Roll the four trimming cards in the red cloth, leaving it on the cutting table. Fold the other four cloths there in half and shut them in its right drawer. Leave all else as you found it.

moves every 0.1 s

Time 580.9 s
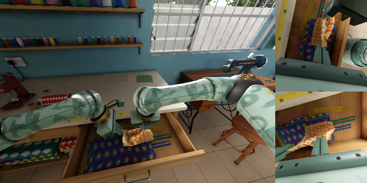C535 R502604311496598517598500519002e576542306 L477604306541591508519500402002e391564268 E490535

R501508491 L502508491
R501508490 L502508491
R501508490 L502508491
R502508491 L502508490
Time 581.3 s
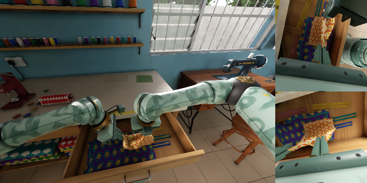C535 R503608307496598517598500519002e576544306 L478607302542591508519500402002e390566267 E490535

R502509490 L502508490
R502509490 L501508490
R502508490 L501509491
R502508491 L502509490
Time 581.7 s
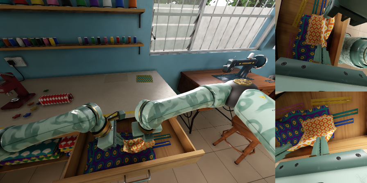C535 R503612303496598517598500519002e576547306 L479611298541591508519500402002e389569266 E490535

R502509491 L502508490
R501508490 L502508490
R501508490 L502508490
R502508490 L502508491
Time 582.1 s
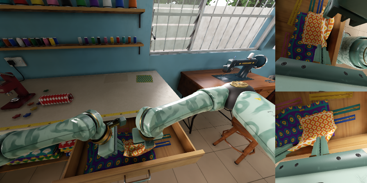C535 R504616299496598517598500519002e576549306 L480615294541591508519500402002e389571264 E490535

R502508490 L502508491
R502508490 L502508490
R502509491 L502508490
R502509491 L502508490
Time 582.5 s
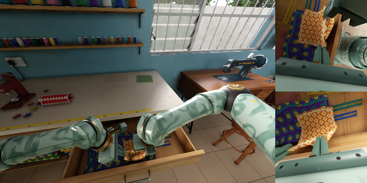C535 R505619295496598517598500519002e575552306 L480619290541591508519500402002e389574263 E490535

R501508491 L502508490
R501504494
L500501498
R500499499
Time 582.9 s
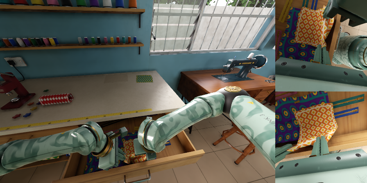C535 R506622293496598517598501519002e575553306 L481621287542591508519500402002e389576262 E490535

hold
hold
R500504502 L499504503
R499508505 L498508506
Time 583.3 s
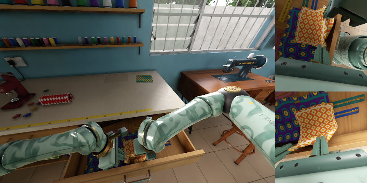C535 R505622293496598517598500519002e575554306 L481622288541591508519500402002e389576262 E490535

R498510506500500499500 L497509507
R498509506 L497508507
R498509507e501511499 L497509508
R499508508 L497509508
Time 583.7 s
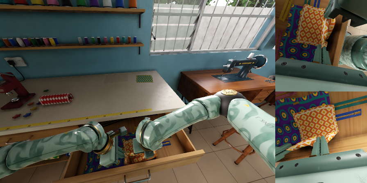C535 R505626295497599517598500519002e574557306 L480626291542591508519500402002e389578261 E490535

R499508509 L497508509
R497507509 L498506510
R497507509 L498506510
R498506510 L497507511
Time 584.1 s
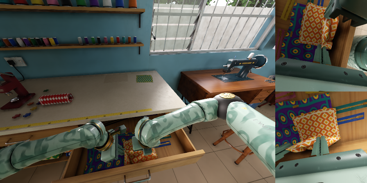C535 R503630300497599517598499519002e574560305 L478629295541591508519500402002e390579261 E490535

R498506510 L497507511
R498506510 L497507510
R497507509 L498507510
R497507510 L498506511
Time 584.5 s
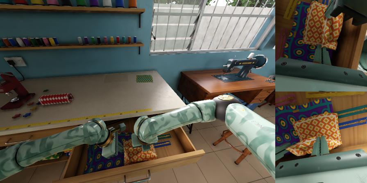C535 R502633304497599517598500519002e574562305 L477633300542591508519500402002e391580261 E490535

R498506510 L497506511
R498506509 L497507510
R498506509 L497507509
R498506509 L498506509
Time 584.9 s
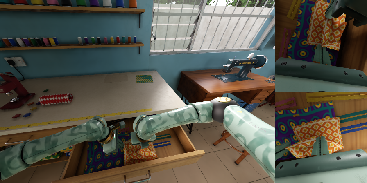C535 R501636308497599517598500519002e573564304 L476636305541591508519500402002e392581261 E490535

R498506509 L498505510
R498506509 L497506510
R497505509 L497506510
R497505508 L498506509
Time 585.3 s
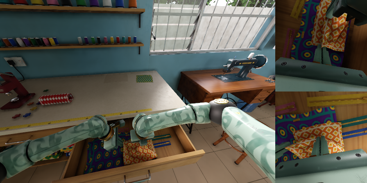C535 R500639312497599517598500519002e572566304 L475638309541591508519500402002e394582262 E490535

R498506508 L498505509
R499505508 L498505508
R499505508 L498505508
R498505507 L498505508
